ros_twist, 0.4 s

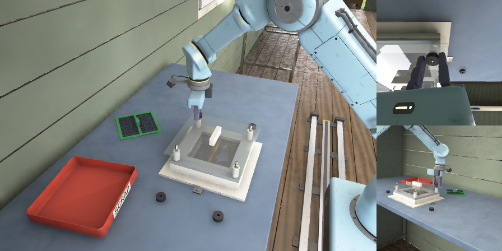R 600 -171 96, -1 1 -100, 21 -98 -1, 27. Base. Camera 337 546 585, 31 -75 -58, -92 -38 0

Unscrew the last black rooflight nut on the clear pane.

twist: {linear: {x: -0.001, y: 0.001, z: -0.001}, angular: {x: 0.00, y: 0.00, z: 0.00}}
gripper: {position: 0.000}
cmd_vel: {linear: {x: 0.000, y: 0.000}, angular: {z: 0.000}}
